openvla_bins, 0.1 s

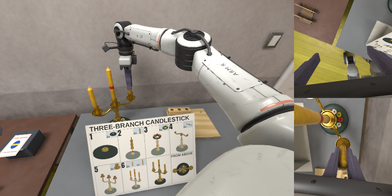R -92 -63 641, 0 80 60, -1 -60 80, 19. L -380 94 227, 0 80 60, 79 -37 49, 128. Base. Head -38 37. Camera 596, 0 -80 -60

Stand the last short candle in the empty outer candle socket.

128 130 129 128 128 128 0 128 128 128 128 128 128 255 128 128 128 128 128
